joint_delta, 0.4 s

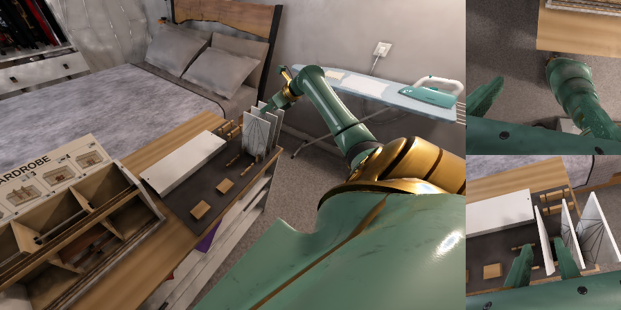R joints 9 54 23 86 91 -89 3, 471 -591 1087, 64 7 -76, 12 -99 0, 32. L joints 91 84 -84 142 130 -113 95, 280 320 1132, 0 0 -100, 0 -100 0, 110. Torso joints 444. Base. Head -43 46. Camera 94 -55 1482, 51 -47 -72, -68 -73 0

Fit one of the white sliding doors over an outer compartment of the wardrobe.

R509487485488484515484500 L500499500499500500500500 B500500500 E501500
